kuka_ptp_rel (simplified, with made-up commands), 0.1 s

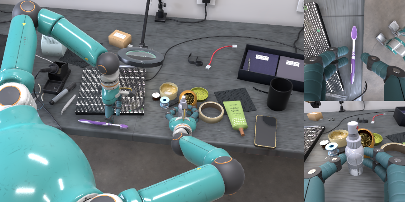R joints 114 40 -105 94 158 31 33, 628 121 47, 61 73 -31, 76 -65 -1, 28, tips 0 -22 145, 12 23 147, -12 23 147. L joints 131 86 -106 131 -84 70 -71, 410 236 60, 1 0 -100, -76 -65 -1, 22, tips 0 20 145, 12 -19 146, -12 -19 146. Torso joints 347. Camera -159 -754 1224, 43 58 -69, 80 -60 0

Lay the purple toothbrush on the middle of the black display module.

R: GRIP(13.0)
R: SET_thumb({thumb_x 0.0, thumb_y -2.6, thumb_z 1.2})
R: SET_index({index_x 0.0, index_y 1.3, index_z 1.1})
R: SET_middle({middle_x 0.0, middle_y 1.5, middle_z 1.1})
L: PTP_REL {A1 -0.23, A2 -0.05, A3 -0.08, A4 0.02, A5 -0.26, A6 -0.19, A7 0.07}
L: GRIP(21.9)
